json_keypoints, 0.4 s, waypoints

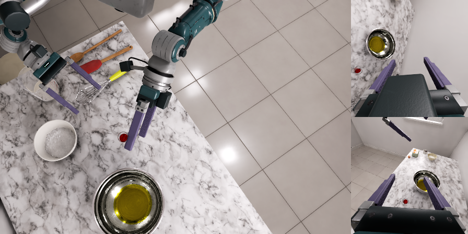R 227 -258 1191, 83 30 -47, 34 -94 0, 80. L 420 -199 1259, 43 -70 -57, 31 -48 82, 80. Camera 591 -203 1902, -24 17 -96, 55 84 1
{"right": {"points": [127.2, -294.3, 1247.8, 209.4, -211.1, 1191.0, 243.7, -305.1, 1191.2]}, "left": {"points": [368.2, -115.1, 1328.0, 435.7, -222.8, 1300.3, 405.0, -174.4, 1218.3]}}

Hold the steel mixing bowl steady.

{"right": {"points": [127.3, -294.2, 1149.0, 209.4, -211.0, 1092.2, 243.8, -304.9, 1092.4]}, "left": {"points": [367.9, -115.2, 1229.1, 435.3, -222.8, 1201.3, 404.6, -174.4, 1119.3]}}
